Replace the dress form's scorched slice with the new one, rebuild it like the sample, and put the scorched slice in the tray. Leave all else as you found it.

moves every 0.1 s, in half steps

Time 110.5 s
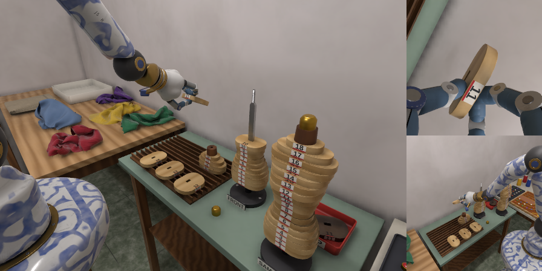C526 R488553434551549571535413535007t500483646i505507642m494507643e423458351

R556444437528502471500
R557442435528502471500
R561444431528502471500
R565448428525502472500
R568458425521502477500
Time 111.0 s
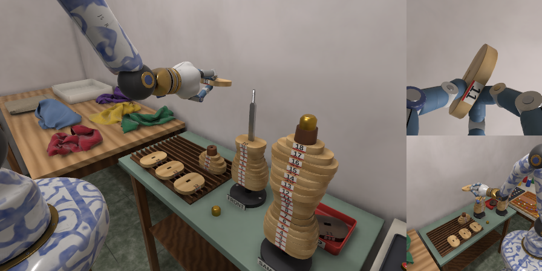C526 R503537416560516578511401511007t500483646i505507642m494507643e428457347

R571468422519502482500
R575484419512502488500
R574498421508500492500
R563510432
R549516447
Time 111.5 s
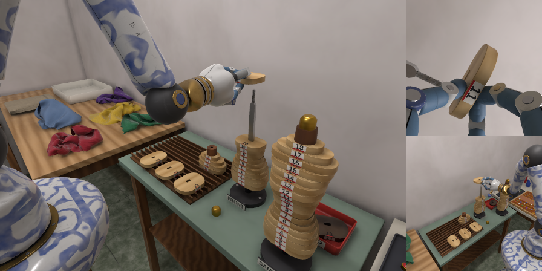C526 R521534396561502579502400501007t500483646i505507642m494507643e442462348

R525512472501502498500
R508504491
hold
hold
R497508501497500501500
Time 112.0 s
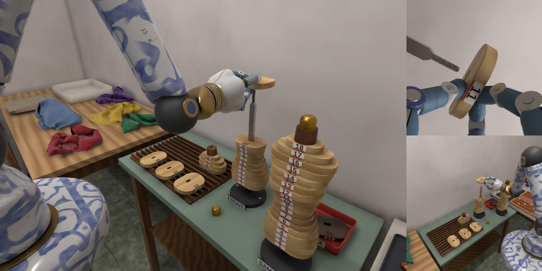C526 R525535392562502579501400501007t500483646i505507642m494507643e445464349

R495514502497500503500
R495516502
R497514501499500502500
R500514500
R500512500
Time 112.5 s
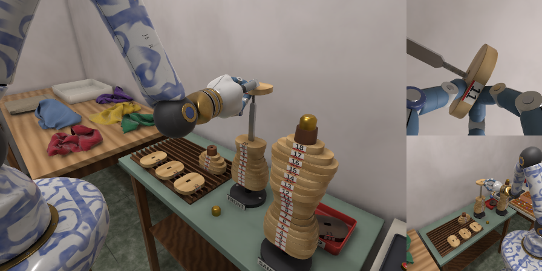C526 R524539392562504579503400503007t500483646i505507642m494507643e447465350

hold
hold
hold
R500520500
R500540500
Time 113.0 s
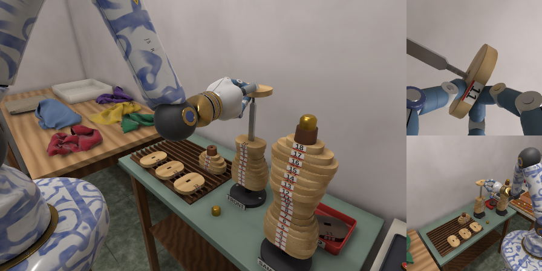C526 R524541392562504579503400503007t500483646i505507642m494507643e449467352

R502550501
R500552500e537542536
R500562500
R499572502
R500578500
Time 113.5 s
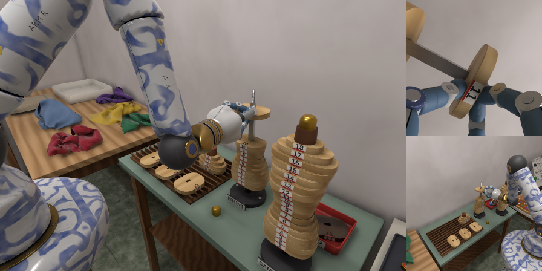C526 R524557393562504579503400503007t500483646i505507642m494507643e460479361

R500576500t500517492i488490491m512489491
R500560500t500506497i496497497m504496497
R500538500t500499500i501500500m499500500
R500518500t500499500i501501500m499501500
R502508501t500499500i502501500m499501500
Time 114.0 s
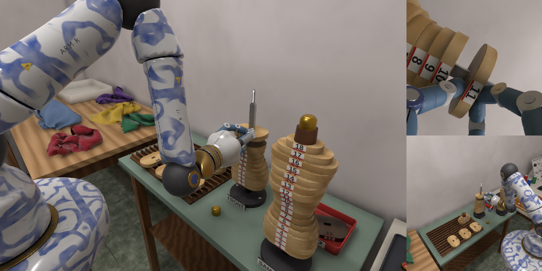C526 R524571393562504579503400502011t500480647i507508643m493508643e468491365

Rt500498500i502501500m498501500
R500502500
Rt500498499m498501500
R496500498m499500500
R493500495t500497500
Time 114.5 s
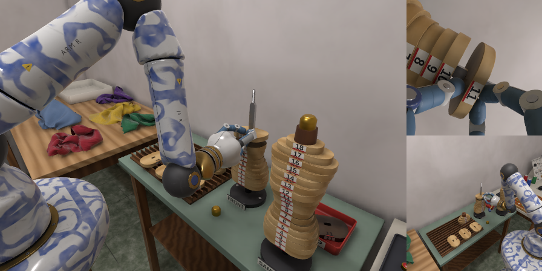C526 R524571392562504579503400502015t500479646i508509643m491509643e468491365

R492502492
R491506492
R491512492
R492516492
R495516496t500500501
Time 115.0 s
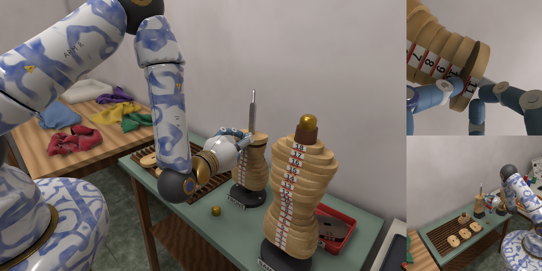C526 R521573390562504579503400502015t500478646i508509643m491509643e470494365

R499512497498500499500
Rt500501500
hold
hold
R478500486499500502500t500495500i508503501m492503501
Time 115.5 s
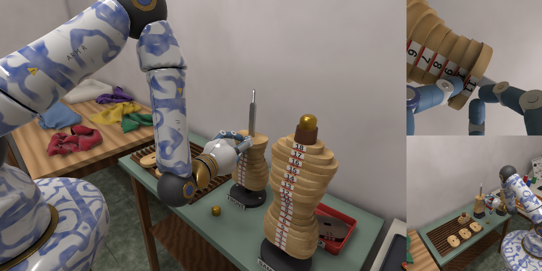C526 R521575390562504579503400503015t500478646i508509643m491509643e471495365

R456500476493500506500t500489500i516507502m485507502e488490503
R451502492484498512500t500484500i521509503m480509503e466464509
R458506516476498520500t500482500i522510503m479510502e443442510
R463508530472498525500t500482500i521510502m480510501
R466508533470498524500t500482500i519510501m481510501
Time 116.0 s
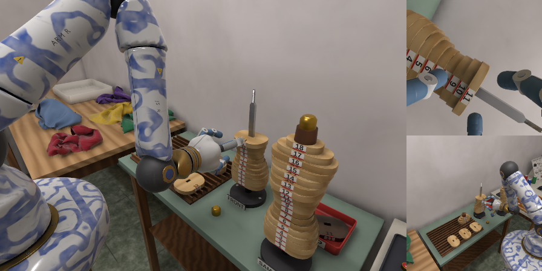C526 R511577391559524577516403519064t500457647i534520647m467520646e460484367

R466508533470498524500t500482500i518510500m481510500
R465510535471498526500i514508500m486508500
R462514531471498526500
R463518530470500524500
R462520527470502524500
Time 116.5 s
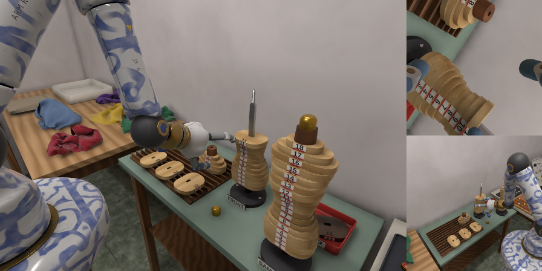C526 R501581399549555567535417543105t500439647i552530647m448530647e443470363

R458524525469502526500
R456528520469504526500
R455534517469504526500
R450540513469506526500
R448546508470508524500
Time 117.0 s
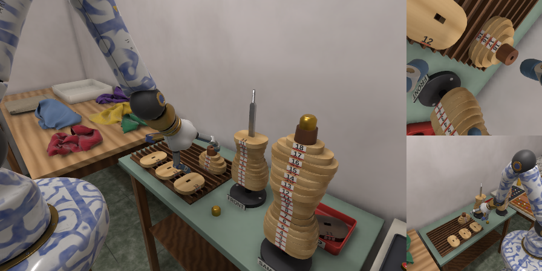C526 R489590403536580547553441561106t500439647i553531647m448531647e435465361

R445554502472512523500
R442562498472512523500
R443564497472512523500
R445562496472512523500
R465538495483508514500
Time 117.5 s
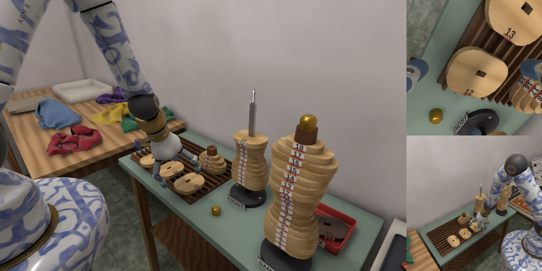C526 R474606403522595522569469566106t500439647i553531647m448531647e437471368

R486514498
hold
hold
hold
hold
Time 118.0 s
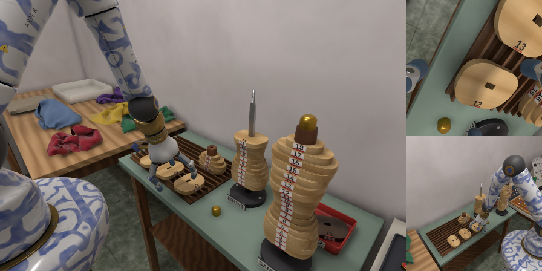C526 R472608402520596519570472566106t500439647i553531647m448531647e438472369

R523528503
R541556505
R535564505
R513548501t500506500i499499500m502498500
R500528500t500508500i494496500m504497500
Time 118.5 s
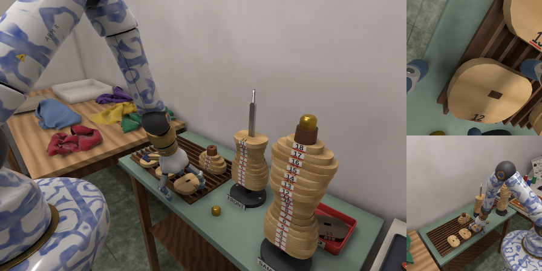C526 R478619403520596519570473566105t500440647i553531647m448530647e444481376

Ri492495500
R501504498t500502500i497498500m504498500
Ri496498500m504498500
Rm504498500
Rt500501500
Rt500503500i501501500m500501500
Rt500501500i497498500m504498500
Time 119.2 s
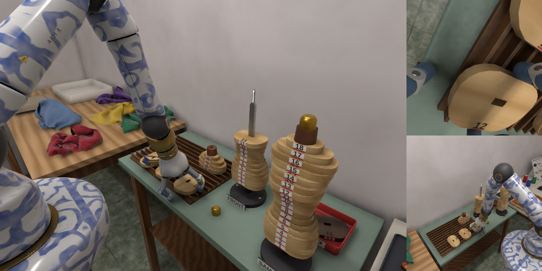C526 R478621403520596519570472566091t500447647i547527647m453527647e444483378

Rt500505500i491495499m510495500
Rt500509499i484491498m517491498
Rt500512499i481490497m519490497
Rt500498500i498502500m501501500
Ri499504500m501504500
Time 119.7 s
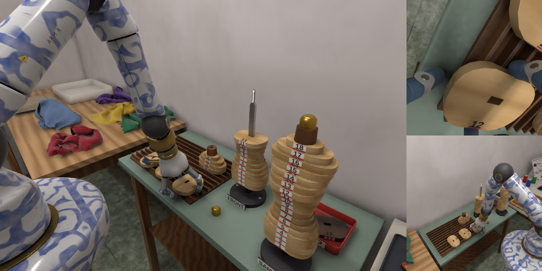C526 R478621403520596519570472566080t500457646i546521646m455522646e444483378

hold
Ri497504500m503504500
hold
R500492500t500499500i496502500
R500476500m504500500
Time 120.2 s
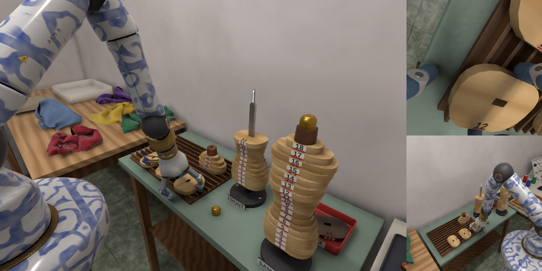C526 R478620403520596519570472566090t500449646i546528646m453528646e444482377

R502452501500502500500i495500500m504499500
R504420502500508500500i495499500m505499500
R506398507499518502500m505498500
R512390512499528502500i495498500e485438419
R518394514500536500500i494498500m506498500e479450434
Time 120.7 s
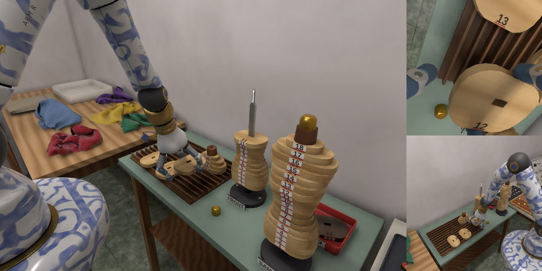C526 R480599404522596516578472557090t500449646i546528647m453527647e441468362

R520396515500540500500i494498500m506498500e471460448
R519398517500540500500i494498500m507498500
R519400517499540502500
R521398518500540500500i493498500m507498500
R521402516500540500500i493498500m507498500
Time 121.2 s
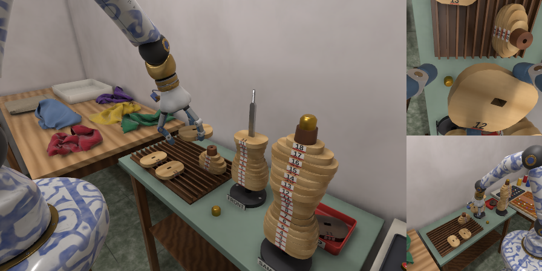C526 R485572408527596507593472525089t500449646i546526647m454526647e433460351

R523412512500540500500m508498500
R526422509500540500500i492498500
R530430507498538499500i492498500
R533438506498538499500m508498500
R536446503500540500500i491498500
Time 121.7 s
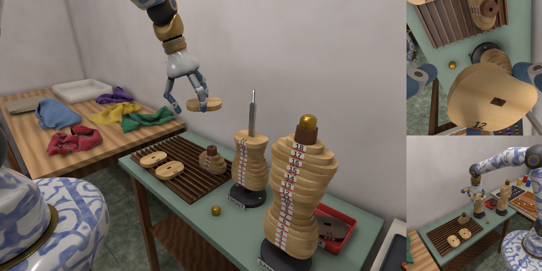C526 R492552410527596497596472491088t500449646i546526647m454526647e432459350

R537452501500540500500m509498499
R539456500500540500500
R540460498498540499500i491498499
R541464496498538499500
R541466496500538500500i490498499m510499500
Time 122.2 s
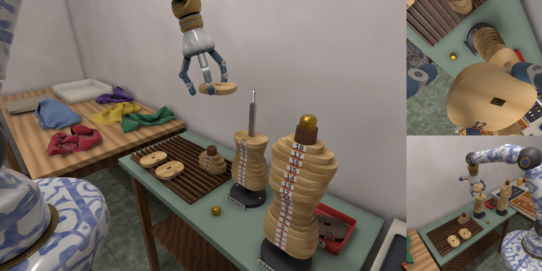C526 R502541409524596487586473457088t500449646i546525647m454525646e436463356

R544468495501540498500i490499499
R549472493500540500500
R555480489498536499500i490499499m511500499
R560492483498526499500
R560504478501516498500i489499499
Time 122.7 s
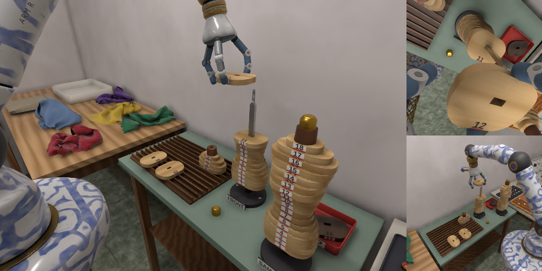C526 R516535407519596480567472432088t500449646i546525646m454526647e445470362

R556514477501508498500
R544516480m511499499
R522510490
R505502498i488500499m512498499
hold
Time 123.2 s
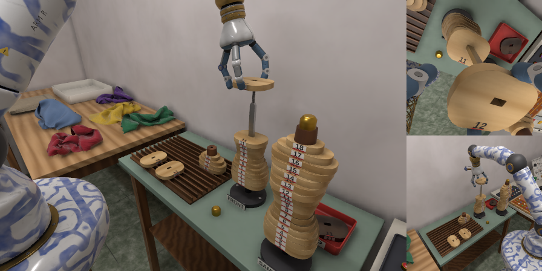C526 R525537403519596480565472429088t500449646i546525646m454526647e450474363

R500500500500500500500
hold
Ri487499499
R500500500m513498499
R501506498500502504500
R503514497501502507500
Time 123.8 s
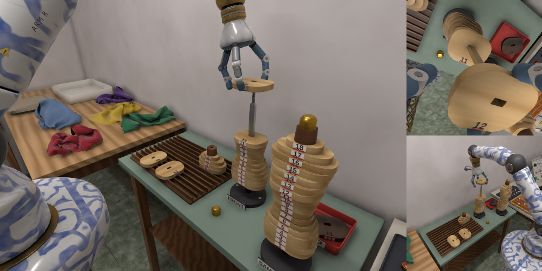C526 R525538403517596480565474428088t500449646i545526646m454526647e451474363

R503518497i487498500
R501514498
Ri486498500m514497499
Ri486498499
hold
hold
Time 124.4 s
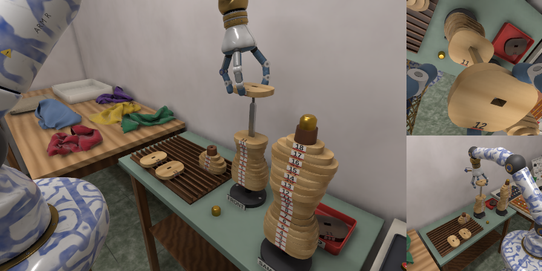C526 R525541402515597480565475428088t500449646i546526647m455526647e452475363

R500514500i485497499
R500528500
R500534500i485497498m515497499
R501534498
R501534498
